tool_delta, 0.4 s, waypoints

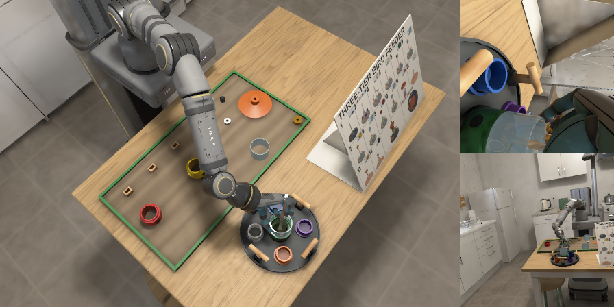R 70 916 281, 31 77 -56, 87 -1 48, 36, tips 13 7 105, 13 72 106, 6 38 53. Base. Camera 1001, -6 88 47, 100 7 0

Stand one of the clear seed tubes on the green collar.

R506500508500500500485t500508500i500493500m500500501 B500500500
